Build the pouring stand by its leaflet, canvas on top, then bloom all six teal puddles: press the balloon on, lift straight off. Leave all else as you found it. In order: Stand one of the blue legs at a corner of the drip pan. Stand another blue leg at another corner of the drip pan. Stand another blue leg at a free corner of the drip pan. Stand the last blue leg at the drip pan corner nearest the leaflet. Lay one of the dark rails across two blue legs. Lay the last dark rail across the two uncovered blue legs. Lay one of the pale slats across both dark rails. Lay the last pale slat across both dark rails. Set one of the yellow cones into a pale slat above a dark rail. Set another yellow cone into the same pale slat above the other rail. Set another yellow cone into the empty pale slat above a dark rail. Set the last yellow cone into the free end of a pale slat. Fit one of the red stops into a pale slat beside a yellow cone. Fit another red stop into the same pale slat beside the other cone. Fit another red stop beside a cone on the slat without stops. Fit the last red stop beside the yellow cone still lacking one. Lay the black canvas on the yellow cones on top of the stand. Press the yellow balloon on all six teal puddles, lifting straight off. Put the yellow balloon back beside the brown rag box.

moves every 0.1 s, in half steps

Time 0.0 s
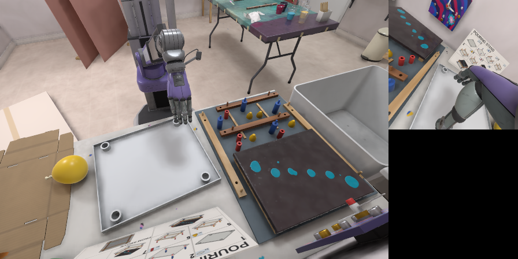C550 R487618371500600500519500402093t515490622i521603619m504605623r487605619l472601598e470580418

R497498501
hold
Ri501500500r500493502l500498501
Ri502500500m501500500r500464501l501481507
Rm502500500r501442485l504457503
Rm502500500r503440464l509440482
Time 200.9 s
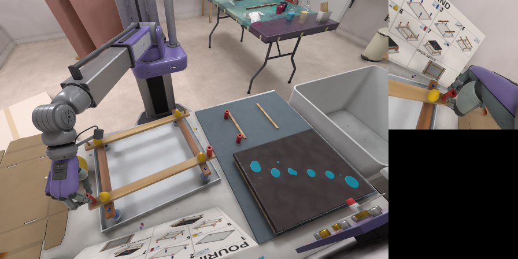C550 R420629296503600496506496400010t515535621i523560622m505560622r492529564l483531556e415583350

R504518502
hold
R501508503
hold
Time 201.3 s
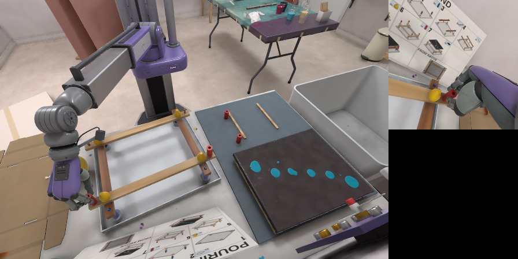C550 R420629296503600496506496400010t515535621i523560622m505560622r492529564l483531556e415584350

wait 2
R501506503t501513495i499493498m500494497
R499504502t500506498i500497499m500497499r500500499
R499502502t500499500i500501500m500501500r500500501l501500500
Rr499500500l499500500
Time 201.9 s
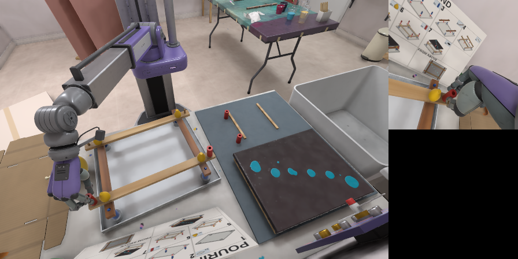C550 R420629296503600496506496400012t515534621i524561623m505560622r492529565l484531556e415584350

R499500502t500499500r500500499l499500500
R499496502i500501500m500501500r500500499l500500501
R499492502t500498500i500502500m500502500l501500500
R499488502t500494500i500508500m500507500r500500503l501500502
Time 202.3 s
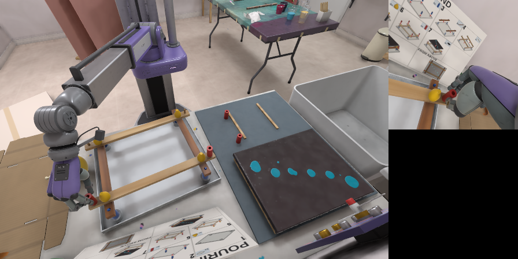C550 R420629296503600497506496400017t514532621i524563623m505563622r492528565l483531556e415584350

R501480503t500490501i500511500m501511501r500499505l500499506
R506470507t501489501i500512500m501513501r499502509l500500506
R522456515500496500500i500507500m501508500r499502507l499501510
R540444523500494500500t500495500m500503500r499501504
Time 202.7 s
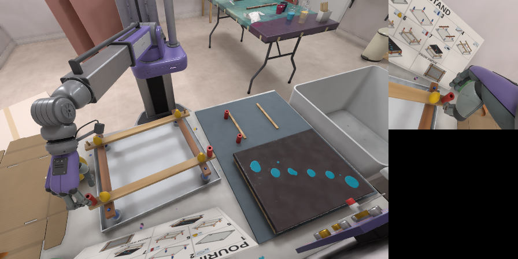C550 R423623297503600497508496400040t515521622i524576623m506576622r492530574l482531565e416579351

R563440536500492500500t500498500r500501503l500501503
R580446546502490501500r500501503l500501502
R595456552502488501500l500501502
R600468555502488501500l500501504
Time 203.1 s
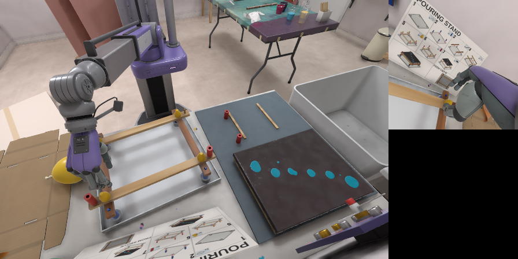C550 R439613307502600497515497401042t515519622i524576623m506576623r491531577l482532568e428570358

R604480557500488500500
R605490559500486500500
R604496557500486500500
R604500557502486501500
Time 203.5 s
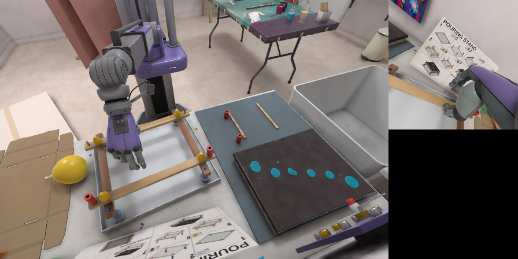C550 R459611318501600497523497403042t515519622i524576623m506576623r491531578l482532570e444569369

R604504557503488499500
R603508558503488499500
R603510558500486500500
R604510557500486500500
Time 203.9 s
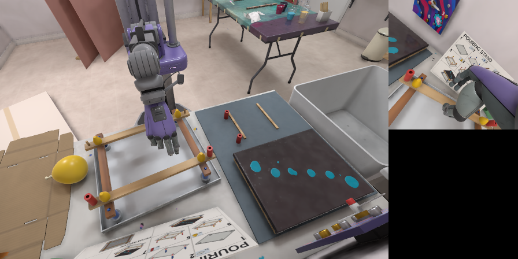C550 R480613330501600498532498405042t515519622i524576623m506576623r491531578l482532570e460570378

R602510556500486500500
R602512556503488499500
R601514558503488499500
R602516556500486500500
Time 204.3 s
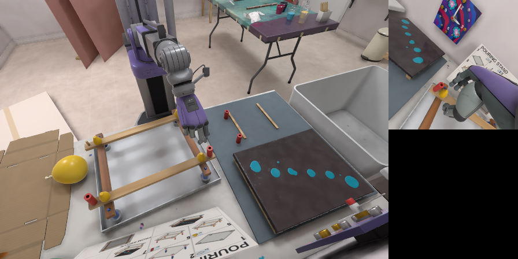C550 R501616341501600499540499408042t515519622i524576623m506576623r491531578l482532570e475572387

R602520556500486500500
R600526555500488500500
R598534554503488499500
R595542552503488499500
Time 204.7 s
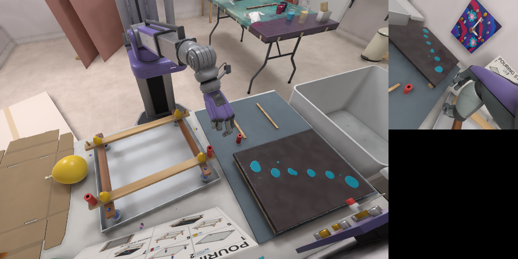C550 R521623353500600500548500412042t515519622i524576623m506576623r491531578l482532570e491577396

R593550552501488498500
R586556548500488500500
R569558541500490500500
R552556531500492500500
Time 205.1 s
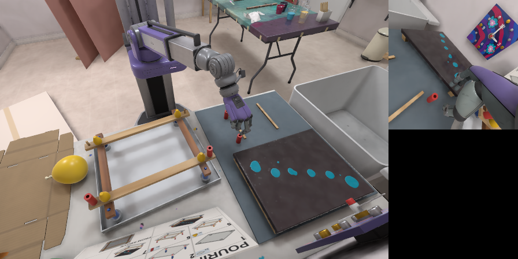C550 R537634362499600500554500416042t515519622i524576623m506576623r491531578l482532570e504586403

R529544518
R516530509
R501514503
hold
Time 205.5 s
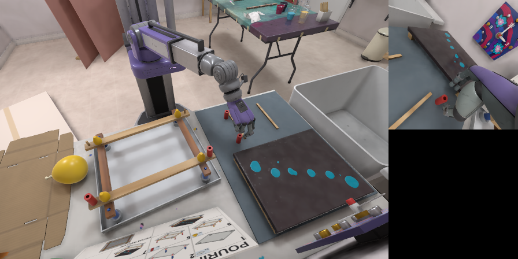C550 R541640363499600500555500417042t515519622i524576623m506576623r491531578l482532570e507593405

R497498501
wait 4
R496498500
hold
R496498500
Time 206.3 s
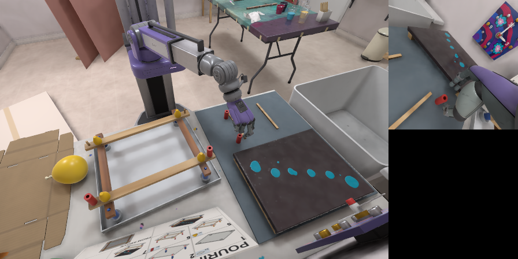C550 R540640363500600500555500417042t515519622i524576623m506576623r491531578l482532570e507593405

hold
hold
R497512501t500504500i500497500m500497500
R497526501t500507500i500494500m500494500
R497536501t500510500i500491500m500491500
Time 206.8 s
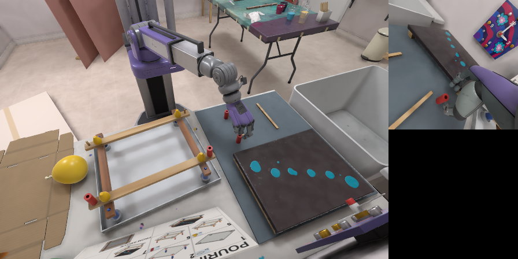C550 R540643363500600500555500417036t515522622i524573623m506573623r491531578l482532570e507595405

R497536501501500498500t500511500i500490500m500490500
R497532501t500510500i500489499m500489500
R497522501t500504499i500498500m500498500l501500500
R497512501t500499500i500500501m501500500
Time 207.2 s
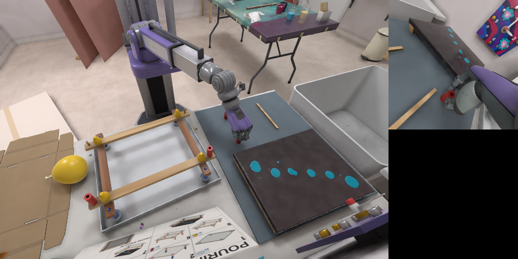C550 R540649363500600500555500417015t515533622i524562623m506562623r491531578l482532570e507601405

R497508501t500504498i499500500m500498499
Rt501511496i499495499m500493498r500499497l501500498
Rt502518493i499491498m499490496r500499496l501499496
Rt502518493i499491497m500490496r500499496
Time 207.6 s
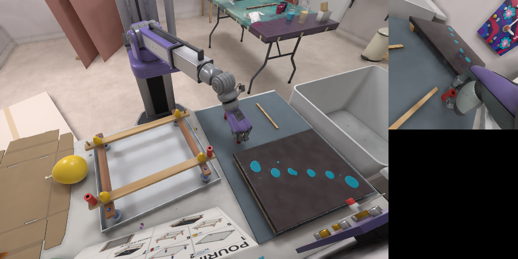C550 R540651363500600500555500417012t515535621i524562623m506561622r492530576l483532568e507602405

R497496501t502516494r500499496l501499496
R497486501i498491498r500499496l501500496
R495474502500498500500r500499496l501500496
R481458507500496500500m499492497r500499496l501500496
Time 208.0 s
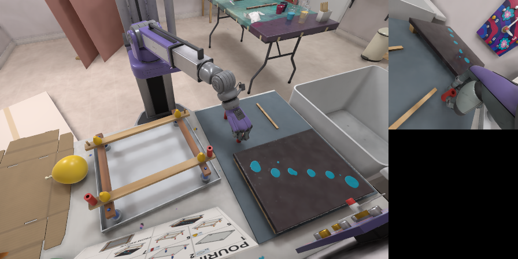C550 R540648363500600500556500417011t515535621i524562623m507560622r492529572l483531563e507600405

R465444515500492500500r500499496l501500496
R444436525500486500500r500499496l501500496
R429438534500480500500r500499496l500500497
R414444538500478500500
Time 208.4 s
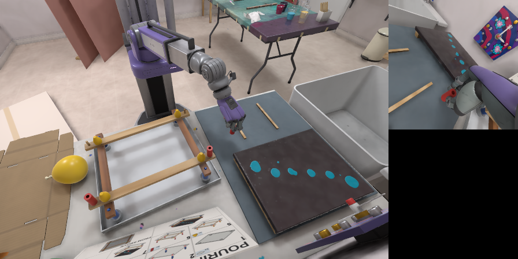C550 R531637367500600500563500422011t515535621i523562623m506560622r492528567l484531558e496591408

R409448540500476500500r500500497
R406452541502474501500
R406452542502474501500
R406452542502474501500
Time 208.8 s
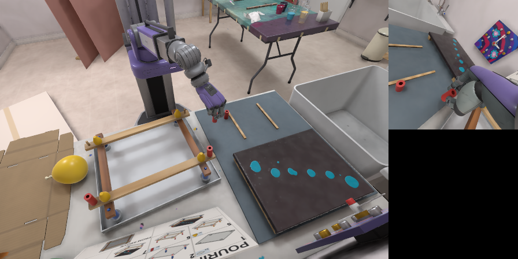C550 R512627375500600500575500434011t515535621i523562623m506560622r492528565l483531557e478583413

R406456542500476500500
R404458542500476500500
R406464541502476501500
R420478536502478501500
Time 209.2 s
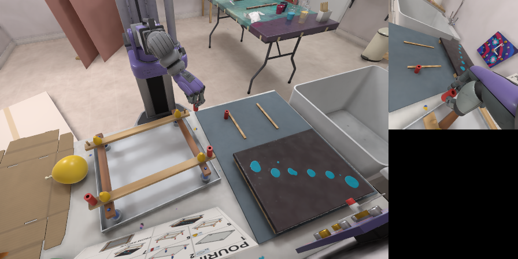C550 R494619383500600499585499448011t515535621i523562623m506560622r492528565l483531557e460577418

R436494528502482501500
R459508518502488501500
R477514507
R490512502t501516494r500501498
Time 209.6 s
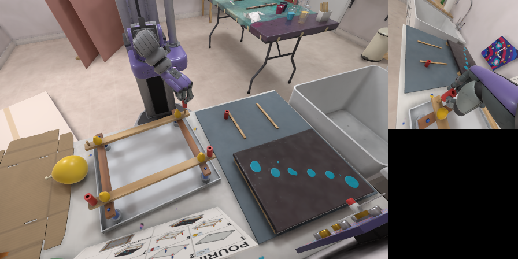C550 R485619387501600499589499455011t515535621i523562623m506560622r492528565l483531557e452577419

hold
hold
R499498502
hold
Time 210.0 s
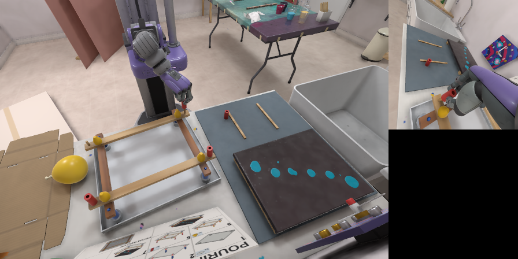C550 R484621387500600500590500455011t515535621i523561623m506560622r492529564l483531557e452578419

hold
hold
R500500500
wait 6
R497504503499500497500
R495512502500500496500
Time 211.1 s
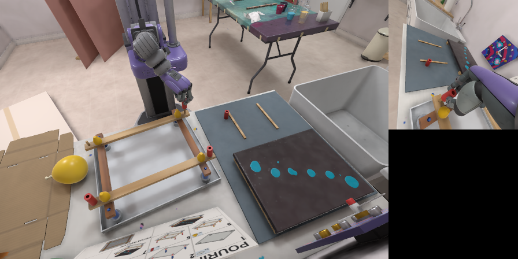C550 R484622387501600500590499455011t515535621i523561623m506560622r492529564l483531557e452578420

R495520502
R497524501
R500524500
R500524500
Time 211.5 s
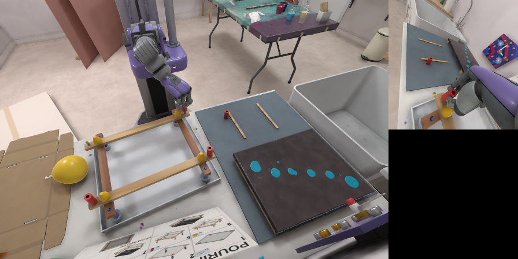C550 R484626387502600500589498455011t514535621i523561623m506560622r492529564l483531557e451582420

R497524501
R497524501
R496522500
R495516497
